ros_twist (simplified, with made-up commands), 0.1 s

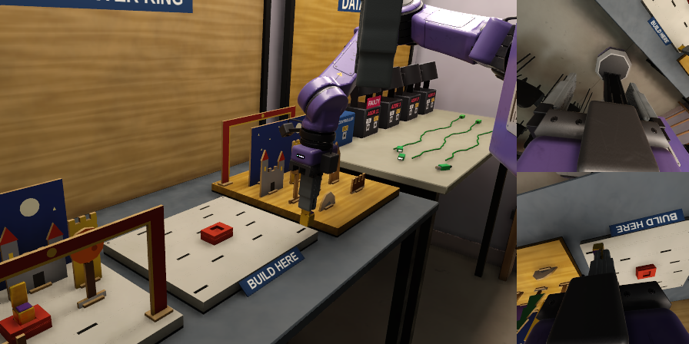R 440 -176 929, 6 2 -100, 50 87 5, 4. L 369 210 1241, 0 0 -100, 0 -100 0, 94. Base. Camera 395 660 1283, 17 -93 -33, -98 -19 4

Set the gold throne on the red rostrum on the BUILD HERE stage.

right_twist: {linear: {x: 0.077, y: 0.014, z: 0.016}, angular: {x: 0.11, y: 0.02, z: -0.72}}
right_gripper: {position: 0.000}
left_twist: {linear: {x: 0.000, y: 0.000, z: 0.000}, angular: {x: 0.00, y: 0.00, z: 0.00}}
left_gripper: {position: 0.094}
cmd_vel: {linear: {x: 0.000, y: 0.000}, angular: {z: 0.00}}
